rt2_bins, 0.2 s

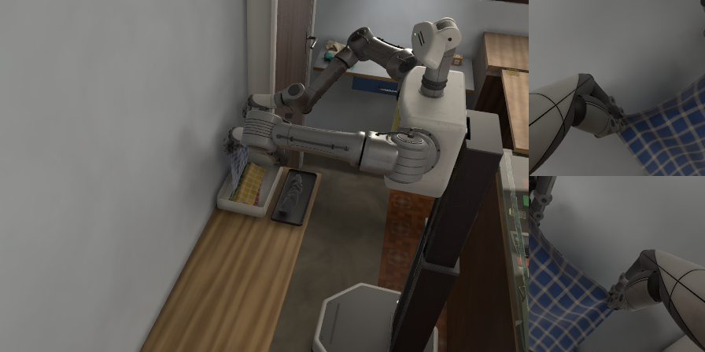R 692 -289 280, 50 0 -86, 85 21 49, 0, tips 17 41 136, 24 53 135, 8 52 135, -12 51 131. L 690 -86 280, 50 -7 -87, -87 0 -50, 0, tips 17 -43 136, 26 -54 136, 8 -54 137, -11 -51 131. Base. Camera 178 1222 1371, 21 -72 -66, -96 -29 1

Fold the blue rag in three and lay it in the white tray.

0 128 128 128 128 128 128 255 128 128 128 128 128 128 128 128 128 128 128 128 128 129 128 128 128 128 255 128 128 128 128 128 128 128 128 128 128 128 128 128 128 128
